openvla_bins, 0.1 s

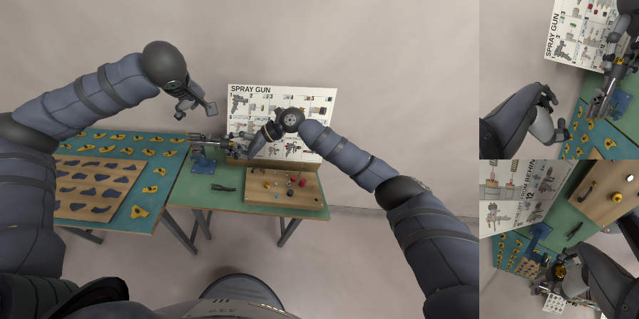R -41 -55 556, -99 -7 9, 0 77 64, 32, tips 15 22 124, 24 69 125, 6 69 125, -9 41 57, -21 41 52. L -164 -146 498, -47 40 79, -44 67 -60, 18, tips 17 -24 106, 17 -70 107, 6 -43 75, -10 -40 66, -22 -39 60. Base. Camera 1394, 0 -67 -74

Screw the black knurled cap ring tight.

128 127 128 105 126 130 47 128 128 128 128 128 128 128 128 128 128 128 128 128 128 128 128 128 128 128 128 128 46 128 128 128 128 128 128 128 128 128 128 128 128 128 128 128 128 128 128
